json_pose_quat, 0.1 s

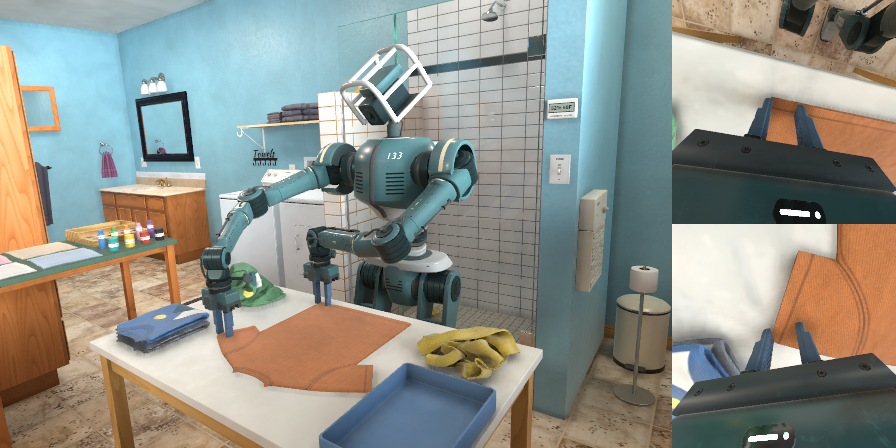R 571 -227 855, 0 1 -100, -1 100 1, 32. L 252 -139 854, 0 0 -100, 0 100 0, 32. Base. Camera 1278 776 1382, -76 -62 -20, -63 78 -5
{"right": {"position": [0.571, -0.227, 0.855], "rotation": [0.001, -0.004, 1.000, 0.004], "gripper": 0.032}, "left": {"position": [0.252, -0.139, 0.854], "rotation": [0.001, -0.001, 1.000, 0.002], "gripper": 0.032}, "base": [0.000, 0.000, 0.000]}

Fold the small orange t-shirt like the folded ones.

{"right": {"position": [0.570, -0.225, 0.853], "gripper": 0.022}, "left": {"position": [0.252, -0.137, 0.852], "gripper": 0.022}}
